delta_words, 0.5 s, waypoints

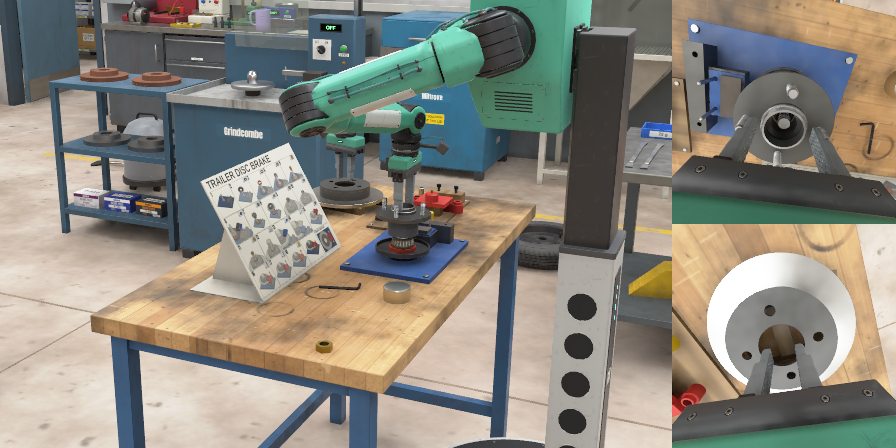R 30 720 2734, -1 100 1, -77 -1 63, 29. L 169 657 2235, -1 100 -1, -41 -1 -91, 67. Base. Camera 806, 0 30 95, 100 0 0

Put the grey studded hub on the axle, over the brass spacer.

R up 1 near 1 tipaway 0 L right 1 down 31 near 1 tipaway 0 open 22 B500500500
